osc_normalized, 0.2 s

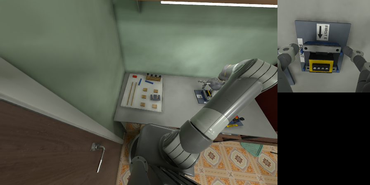R 620 -342 83, 0 0 -100, 98 21 0, 102, tips 0 -69 175, 30 125 156, 0 56 178, -30 124 157. Base. Camera 7 173 835, 52 13 -85, 24 -97 0

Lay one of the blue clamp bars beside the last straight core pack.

[0.000, 0.000, 0.000, 0.000, 0.000, 0.000, -0.14, 0.000, 0.012, 0.000, 0.000, 0.000, 0.000, 0.000, 0.000, 0.000, 0.000, 0.000, 0.000, 0.000, 0.000, 0.000]
